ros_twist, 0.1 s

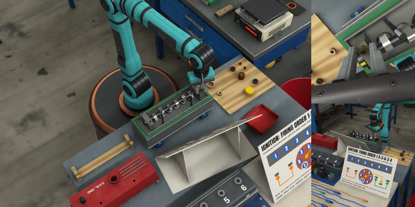R 549 54 162, 0 0 -100, -40 -92 0, 23. Camera 1324 -681 1553, -49 31 -81, 61 79 -7

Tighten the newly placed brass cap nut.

twist: {linear: {x: 0.000, y: 0.000, z: 0.000}, angular: {x: 0.00, y: 0.00, z: 0.02}}
gripper: {position: 0.000}
